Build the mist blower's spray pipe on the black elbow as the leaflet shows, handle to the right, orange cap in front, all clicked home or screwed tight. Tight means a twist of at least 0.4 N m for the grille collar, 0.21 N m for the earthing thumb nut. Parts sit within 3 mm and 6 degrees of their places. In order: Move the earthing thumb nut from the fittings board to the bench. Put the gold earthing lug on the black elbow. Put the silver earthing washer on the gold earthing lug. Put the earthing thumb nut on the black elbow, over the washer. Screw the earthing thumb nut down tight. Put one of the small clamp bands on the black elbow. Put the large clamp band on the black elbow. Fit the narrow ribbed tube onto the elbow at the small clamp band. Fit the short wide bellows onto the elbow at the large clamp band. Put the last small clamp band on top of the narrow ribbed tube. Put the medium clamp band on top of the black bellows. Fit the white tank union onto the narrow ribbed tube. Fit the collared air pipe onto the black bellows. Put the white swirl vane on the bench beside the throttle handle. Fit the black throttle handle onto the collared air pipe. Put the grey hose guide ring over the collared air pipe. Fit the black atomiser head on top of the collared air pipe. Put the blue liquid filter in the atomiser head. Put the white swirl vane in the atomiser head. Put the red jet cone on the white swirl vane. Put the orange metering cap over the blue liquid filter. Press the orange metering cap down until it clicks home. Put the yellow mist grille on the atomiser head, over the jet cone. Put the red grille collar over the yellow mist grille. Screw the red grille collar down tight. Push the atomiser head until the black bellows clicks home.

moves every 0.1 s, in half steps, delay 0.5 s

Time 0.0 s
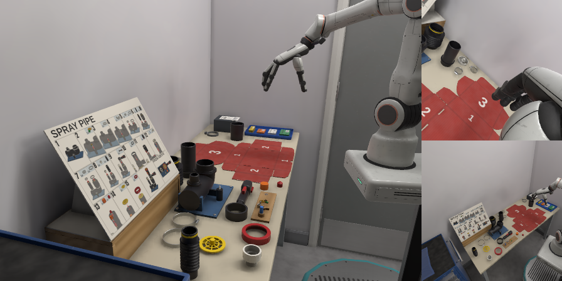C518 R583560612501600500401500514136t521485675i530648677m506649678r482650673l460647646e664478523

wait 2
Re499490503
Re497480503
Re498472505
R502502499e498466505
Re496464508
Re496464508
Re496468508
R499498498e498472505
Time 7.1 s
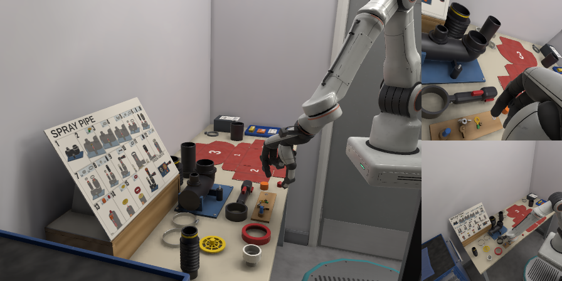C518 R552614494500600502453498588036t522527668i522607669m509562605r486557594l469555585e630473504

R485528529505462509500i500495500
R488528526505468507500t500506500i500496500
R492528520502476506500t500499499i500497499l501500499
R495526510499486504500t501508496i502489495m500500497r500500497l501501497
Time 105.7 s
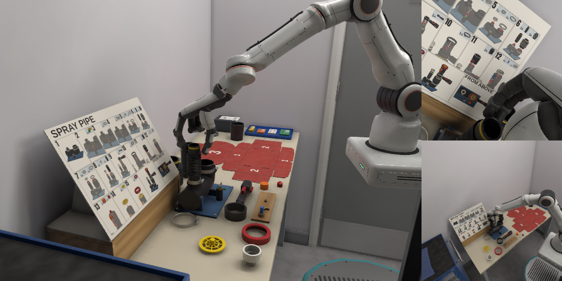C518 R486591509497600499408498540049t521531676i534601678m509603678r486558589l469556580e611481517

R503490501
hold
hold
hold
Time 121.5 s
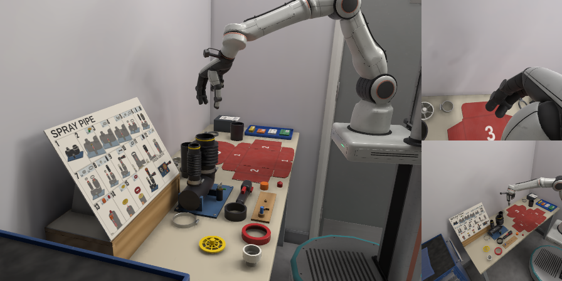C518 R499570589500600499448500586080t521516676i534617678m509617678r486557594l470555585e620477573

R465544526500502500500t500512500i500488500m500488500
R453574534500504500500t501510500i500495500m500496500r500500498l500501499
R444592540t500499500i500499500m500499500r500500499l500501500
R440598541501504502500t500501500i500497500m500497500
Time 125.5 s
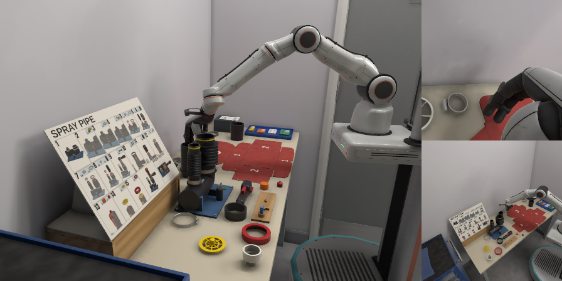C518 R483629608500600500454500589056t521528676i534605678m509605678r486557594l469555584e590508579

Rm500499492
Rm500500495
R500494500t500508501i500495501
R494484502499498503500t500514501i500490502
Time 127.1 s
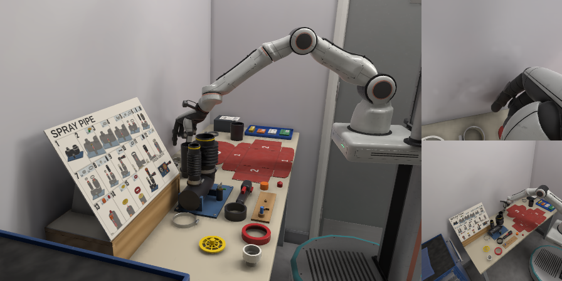C518 R466626611479597486446500584055t521515677i522621678m509562606r486557594l469555584e589510586

Rt501513498i501485498m500500499r500500498l500500499
R503506501t500503500i500497500m500500501r501500500l500500501
R503522501500502500500i499503500l500500501
R504536499500504500500t499494501i499508501r500500501
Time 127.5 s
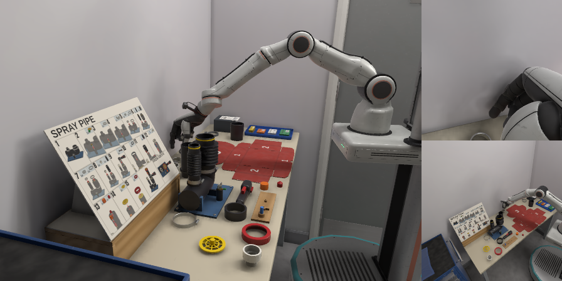C518 R463629612475595483445500583037t521526677i522607678m509562605r486557594l470555584e587512587

R503542497501506502500t500497500
R504540499
R502536499500502500500
R503522501
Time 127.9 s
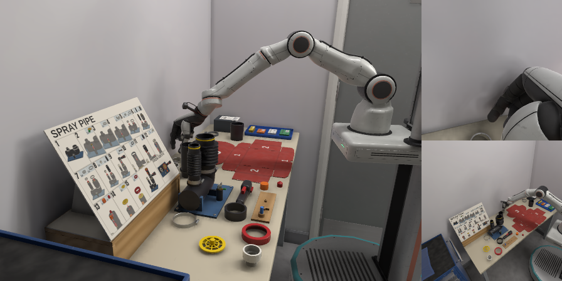C518 R463630612474595483445500583025t522533676i522598677m509562604r486557593l470555584e587513587

R502510499
hold
hold
R504502501t500505500i500496500
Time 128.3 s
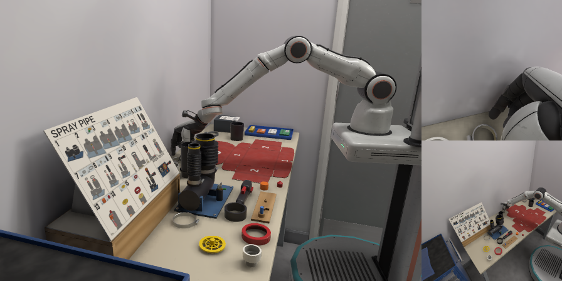C518 R463639611474595484447500585036t521527676i521606678m509562606r486557594l470555585e585518587

R504498501
Rt500505500i500495500
Rt500504500i500495500
R502498499i500495500
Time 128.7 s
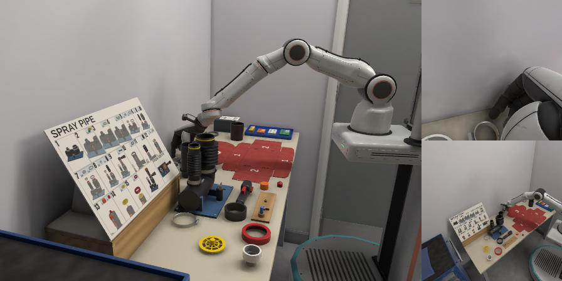C518 R463641612474595484448500585036t522527676i522606678m509562606r486557594l470555585e584520587

Rt499503500i499495500
Rt500503500i500495500
Rt500503500i500495500
Rt500501500i500497499
Rt500505499i500493498m500500498r500500498l501500498
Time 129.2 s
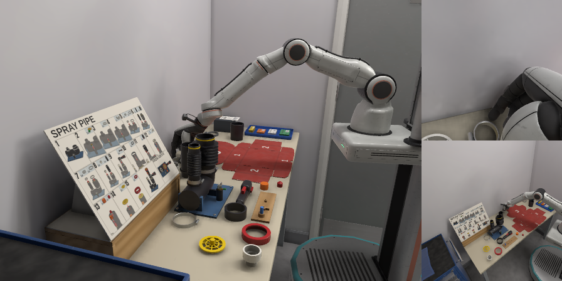C518 R463641612474595484448500585028t522532676i522602678m509562606r486557594l470555585e584520587

R503498501t501510498i501489497m500499495r500500496l501501496
R503484501t501512497i502488497r500500496
R503468501m500500495r500500496l501501496
R500460500t501512498i501489498m500500495r500500496l501501496
R502464499r500500496
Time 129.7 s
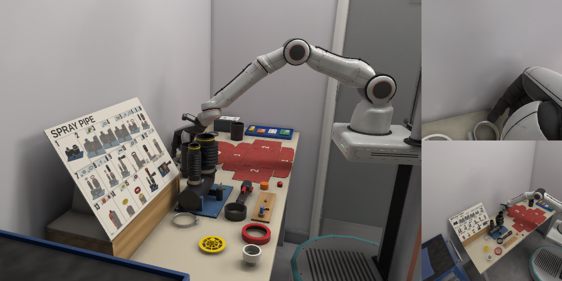C518 R463641612474595484448500585024t521534677i522598678m509562606r486557594l470555585e584520587

R502476499m500500496r500501496l500501497
Rm500500496r500501496l500501497
R503498501
Rt500508498i501492498m500501496r499501497l500501497
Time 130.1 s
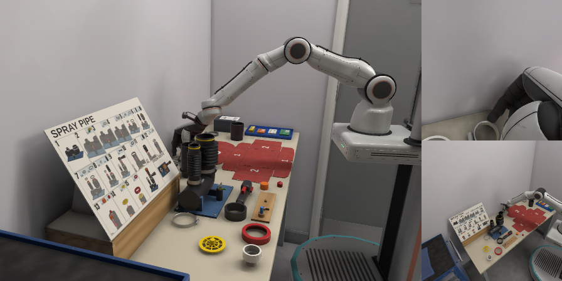C518 R463637612474595484448500585022t522535676i522596677m509561599r486557588l470557580e585516587

R503496501t500504499i500496499
R504482494500496500500t500505499i500495499m500502498r499502499
R504462488500492500500t501507499i501494499r500502499
R507438472499480503500t501509499i502492499m500501499r500502499
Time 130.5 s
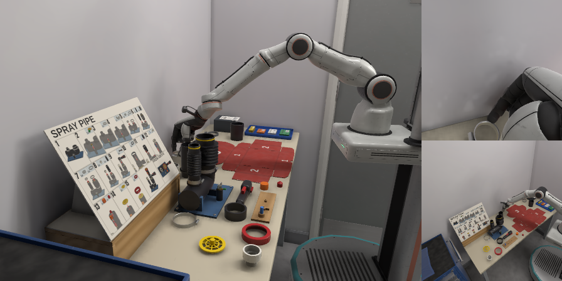C518 R463633611474595484448500585022t522536677i521596678m509561594r486558584l470558576e586515586

R511424455498470501500t501510498i502491498
R514420450500466500500t500511498i501489498r499501499
R512426451500466500500t501512497i501488497
R511428454497468499500l500501499
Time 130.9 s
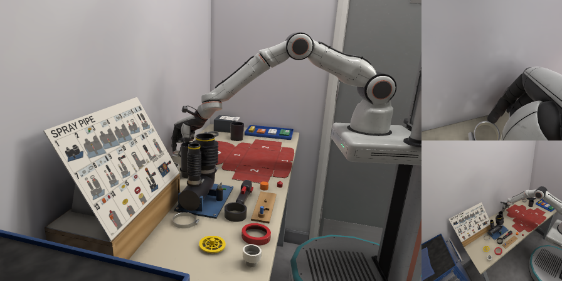C518 R463632611474595484447500585023t521535676i521596678m509563591r486559581l469559573e587514586

R513428453497468499500r500501499
R512430451498468501500
R512432447498466501500
R515434435497464499500t500505499i500495499
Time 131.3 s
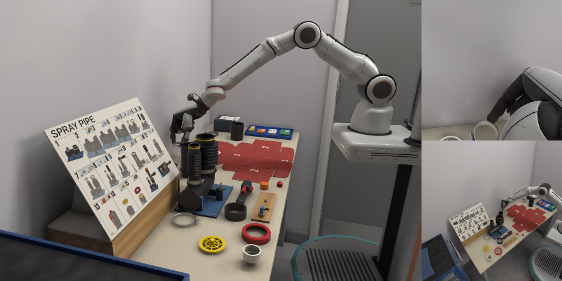C518 R465617603477595479432499573023t521535677i522596678m509564590r486560580l469559573e593503585

R517434424497460499500t499492503i499508503m500498512r500497510l501496509
R520436410497456499500t499495503i499505503m500498516r500496514l501496513
R519448417497462499500t499499502i499502502
R511472454497480499500t500505500i500496500
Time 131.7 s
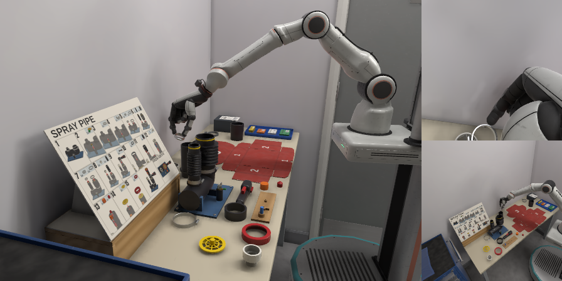C518 R467602592483595475416499555011t522543675i523588676m509564590r486561580l469560572e600494585

R505494490t500506500i500495500l501500501
Rt500505500i501495500
Rt500504500i501495500
R503498501500500500500t500504500i501495500
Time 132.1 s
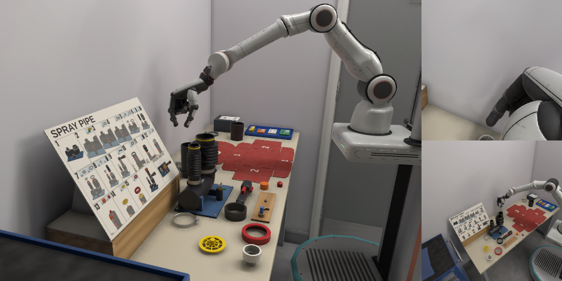C518 R472587573492595471403500525013t521541677i522591678m509561603r486557591l469556583e606488581

Rt500504500i500495500
Rt500504500i500495500
Rt499504500i500495500
Rt500504500i501495500
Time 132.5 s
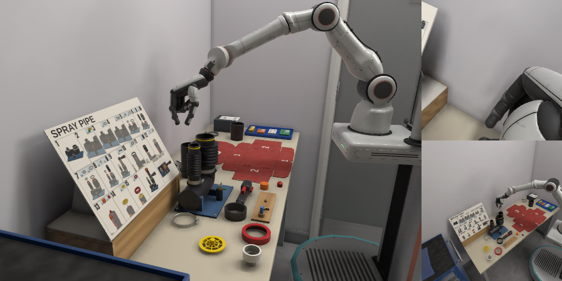C518 R472585569494595470402501521005t522548677i522586678m509561605r486557593l470556585e606488581

Rt500502500
R503502509498502501500t500493500i499508500
R507510525493508505500t500487500i498515500
R511520543488512507500t500483500i498519500
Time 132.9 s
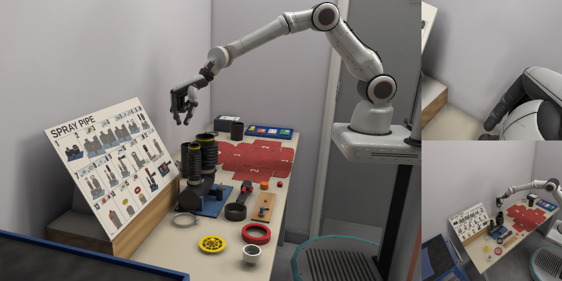C518 R472585569494595470402501521000t522552677i523580678m509561605r486557593l470556585e606488581

R514526555486516507500t500482500i499518500
R513528559484518508500t500484500i499516500
R512526555484516508500t500490500
R513528553486516507500
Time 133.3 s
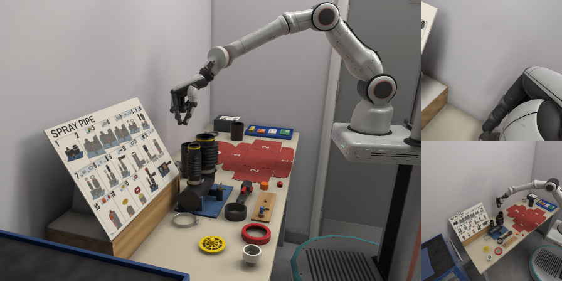C518 R472586570494595470402501521000t522554677i523577678m509561605r486557593l470556585e606488582

R511528549486516509500
R513526546488516509500
R513524546488516509500
R511524543488514509500
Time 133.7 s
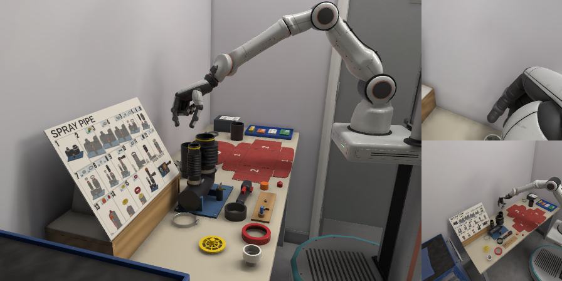C518 R474591580485591461405498531027t521532677i522601678m509562605r486557593l470556585e607487586

R510530539488514509500
R509536531489514510500
R509540524489516510500
R508542523489516510500
